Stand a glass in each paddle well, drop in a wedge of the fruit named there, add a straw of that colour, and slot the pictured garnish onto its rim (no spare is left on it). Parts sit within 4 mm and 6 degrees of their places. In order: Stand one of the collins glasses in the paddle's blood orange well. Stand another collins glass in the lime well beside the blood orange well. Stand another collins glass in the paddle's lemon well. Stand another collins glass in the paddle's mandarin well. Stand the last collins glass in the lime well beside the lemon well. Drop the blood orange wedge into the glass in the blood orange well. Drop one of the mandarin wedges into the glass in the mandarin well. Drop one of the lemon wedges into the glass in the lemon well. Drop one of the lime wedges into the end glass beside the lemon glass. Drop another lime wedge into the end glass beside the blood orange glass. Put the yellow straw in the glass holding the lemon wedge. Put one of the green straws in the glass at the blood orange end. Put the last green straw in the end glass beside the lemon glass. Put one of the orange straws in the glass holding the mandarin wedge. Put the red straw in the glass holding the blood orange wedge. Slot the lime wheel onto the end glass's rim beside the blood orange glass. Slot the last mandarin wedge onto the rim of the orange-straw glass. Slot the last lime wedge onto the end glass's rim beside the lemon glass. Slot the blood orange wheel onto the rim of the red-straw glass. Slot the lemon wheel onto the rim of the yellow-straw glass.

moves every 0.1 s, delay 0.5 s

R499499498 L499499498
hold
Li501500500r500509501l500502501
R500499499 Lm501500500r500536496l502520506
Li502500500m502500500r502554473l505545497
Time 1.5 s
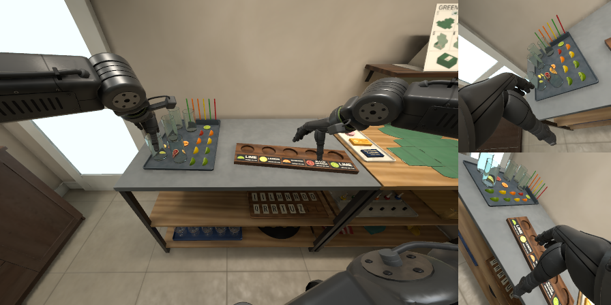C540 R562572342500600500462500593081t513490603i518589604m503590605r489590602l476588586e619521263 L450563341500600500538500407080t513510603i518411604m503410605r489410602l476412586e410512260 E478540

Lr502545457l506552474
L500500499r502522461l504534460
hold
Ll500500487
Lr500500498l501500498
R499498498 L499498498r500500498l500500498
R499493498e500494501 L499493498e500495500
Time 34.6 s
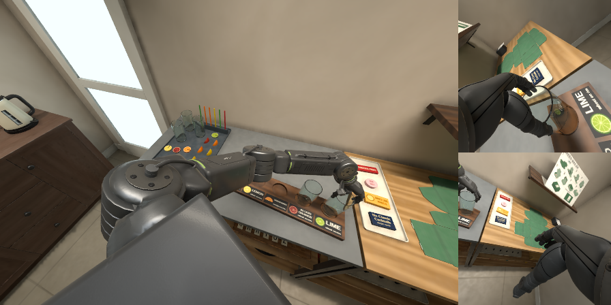C549 R630569210500600500576500565081t513490603i518589604m503590605r489590602l476588586e572518131 L618645319500600500403500522066t513500605i519421605m505421605r492464547l481465543e523588319 E550548

L498506500t500501500i500499500m500499500
L498505500t500501500i500498500m500498500
Lt500501500i500497500m500497500
L498502499t501502500i500497500m500497500
Lt500508499i500495500m500492500r500500502l501502502
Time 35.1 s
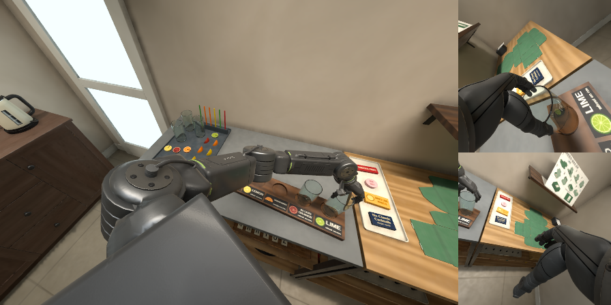C549 R630569210500600500576500565081t513490603i518589604m503590605r489590602l476588586e572518131 L618646319500600500403500522066t513500605i519421605m505421605r492464547l481465543e523588318 E550548

L499499500i500495500m500492500r500501503l500501502
L498493500i500495499r500502506l500501504
L498486500l500501503
L498475500r500500503l501502503
L498467500i501499500r500500502l501501503e497486514
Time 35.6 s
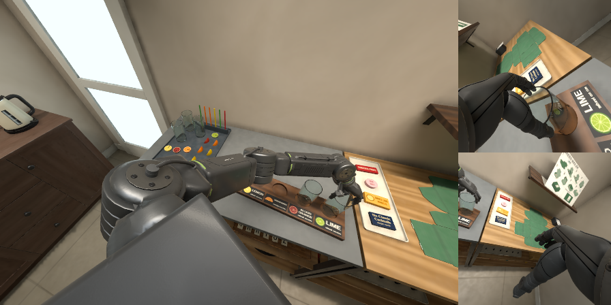C549 R630569210500600500576500565081t513490603i518589604m503590605r489590602l476588586e573518132 L618648319500600500403500522072t513503605i519417605m505418605r492464547l481465543e523589317 E550548

L498464500r500500502l500500503
L498466500l500500502
L498476500i500499500
hold
hold
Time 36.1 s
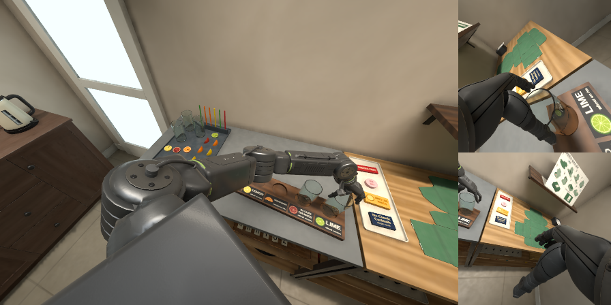C549 R630569210500600500576500565081t513490603i518589604m503590605r489590602l476588586e572518132 L618646319500600500403500522080t513510603i519412605m505410605r492466553l482466547e523588319 E550548

L498497500
hold
hold
B499501499
B496504494
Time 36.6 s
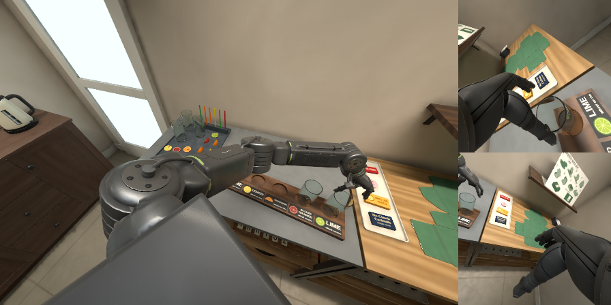C549 R630569210500600500576500565081t513490603i518589604m503590605r489590602l476588586e573518132 L618634319500600500403500522080t513510603i520411604m505410605r492466555l482467550e522584323 E550548

B489511483
B482520471
B475528459
B468535449
B463542440
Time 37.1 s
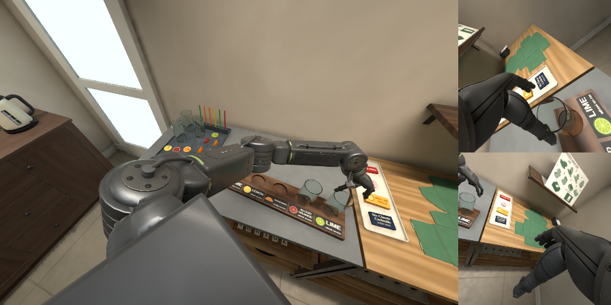C549 R630569210500600500576500565081t513490603i518589604m503590605r489590602l476588586e572518132 L618633319500600500403500522080t513510603i520412605m505410605r492466555l482467550e521583323 E550548

B460547434
B458550429
B456551427
B456551426
B458550428
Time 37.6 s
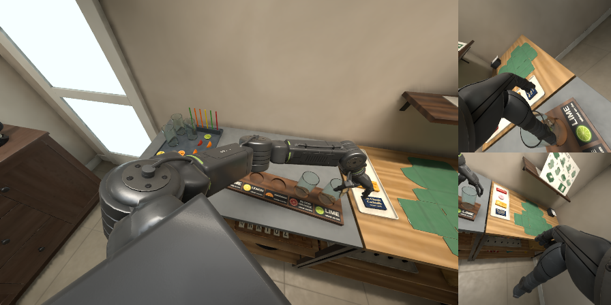C549 R629569210500600500576500565081t513490603i518589604m503590605r489590602l476588586e576518133 L617633319500600500403500522080t513510603i520412605m505410605r492466555l482467550e520583325 E550548

B460547433
B463542440
B468536448
B474529457
B481521468
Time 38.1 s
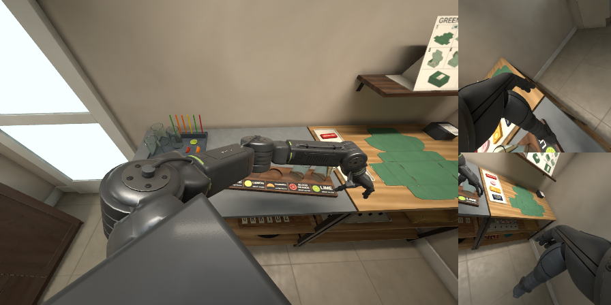C548 R630569211500600500576500565081t513490603i518589604m503590605r489590602l476588586e579518134 L618633319500600500403500522080t513510603i520412605m505410605r492466555l482467550e522583324 E550548

B488513480
hold
hold
L501498500 B500500500
L500484499
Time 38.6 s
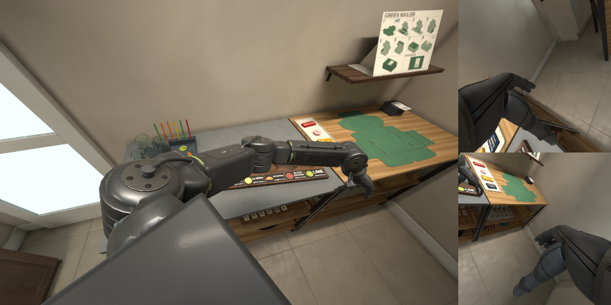C549 R631569210500600500576500565081t513490603i518589604m503590605r489590602l476588586e577518133 L619633319501600500403501522080t513510603i520412605m505410605r492466555l482467550e524583324 E550548

L496466499
L495456500
L496456500
L499469500
L500482500
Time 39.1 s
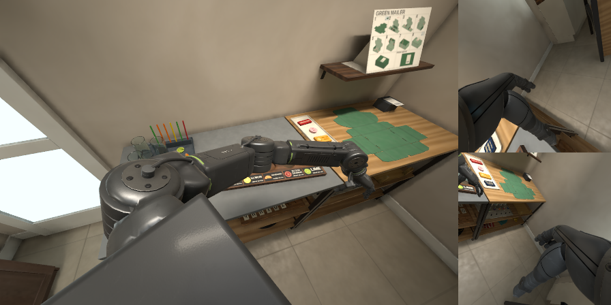C549 R631570210499600500576501565081t513490603i518589604m503590605r489590602l476588586e572518132 L618633319500600500403500522080t513510603i520412605m505410605r492466555l482467550e521583323 E550548

hold
hold
hold
hold
hold
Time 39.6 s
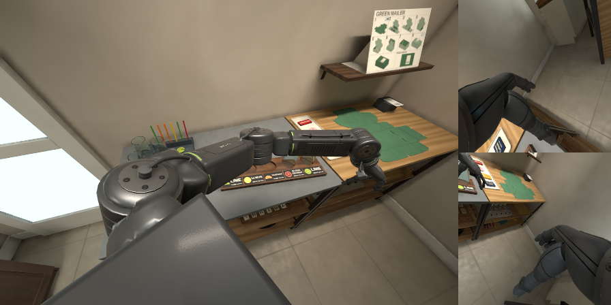C549 R631569210500600500576500565081t513490603i518589604m503590605r489590602l476588586e573518132 L618619319500600500403500522080t513510603i520412605m505410605r492466555l482467550e522578326 E550548

hold
L499500500
L499501500
hold
L498500500
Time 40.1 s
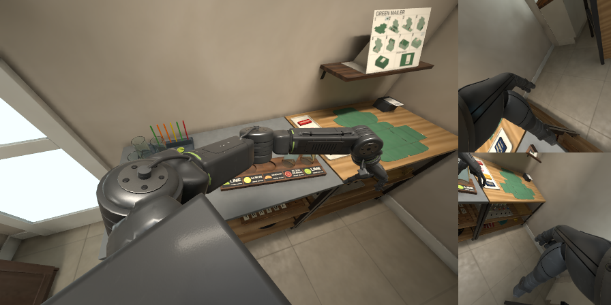C549 R630569210500600500576500565081t513490603i518589604m503590605r489590602l476588586e573518132 L618618319500600500403500522080t513510603i520412605m505410605r492466555l482467550e521577327 E550548

hold
hold
hold
L498500499499500499500
L497500498497500498500
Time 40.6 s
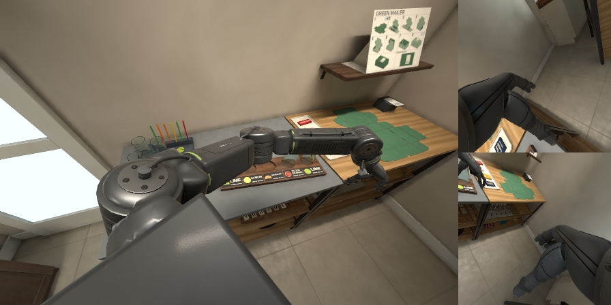C549 R630569210500600500576500565081t513490603i518589604m503590605r489590602l476588586e572518132 L618618319500600500403500522080t513510603i520412605m505410605r492466555l482467550e521578327 E550548

L495501498495500496500e493513500
L492502498493500494500e489521499
L490503500492499492500e484529498
L486504505490498491500e479534496
L482504514490496489500e473540495
L475505525490493487500e466544493
L467507538491489486500e459547491
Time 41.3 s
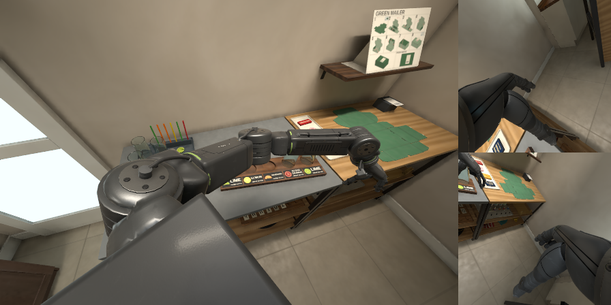C549 R630569210500600500576500565081t513490603i518589604m503590605r489590602l476588586e572518132 L618619318503600497403503522080t513510603i520412605m505410605r492466555l482467550e520579327 E550548

L455510553493485485500e451549488
L441514569497481486500e444549485
L423519583501477488500e436547481
L403523595506472491500e430543477
L380525602511469496500e423537474
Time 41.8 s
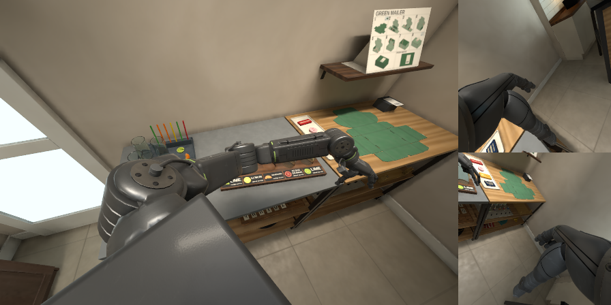C549 R630569210500600500576500565081t513490603i518589604m503590605r489590602l476588586e572518132 L614620320515598485403517518080t513510603i520412605m505410605r492466555l482467550e512592326 E550548

L357524604516466501500e418530471
L335518600521465507500e414521468
L317509591525465513500e412512466
L305499577526466519500e413502465
L299492561523467524500e417494465
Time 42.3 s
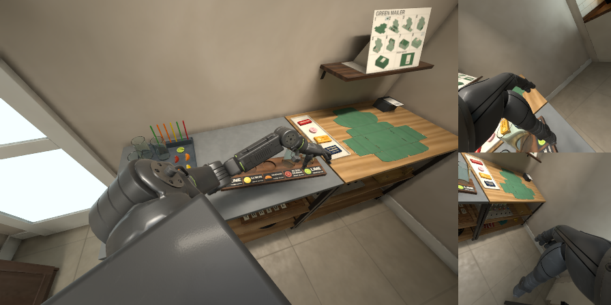C549 R631569210500600500576500565081t513490603i518589604m503590605r489590602l476588586e573518131 L588626350537592490407536490080t513510603i520412605m505410605r492466555l482467550e490611320 E550548

L297490543516468526500e424487466
L300492525506469525500e431482467
L306496508498469522500e439478469
L316497492492469517500e447476470
L329495479489471512500e454475472
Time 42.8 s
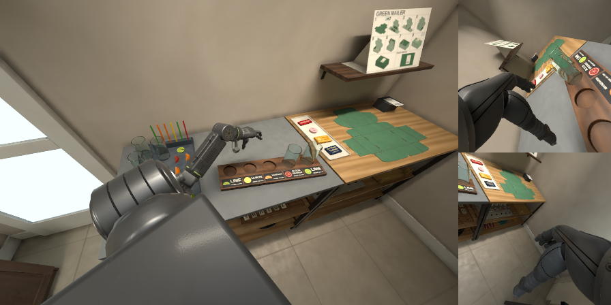C549 R631569210500600500576500565081t513490603i518589604m503590605r489590602l476588586e573518131 L522632387522592531416534459080t513510603i520412605m505410605r492466555l482467550e457619307 E550548

L346491470489473508500
L365486464490475505500
L385482463492478503500
L406479464494482502500
L426480468496485501500
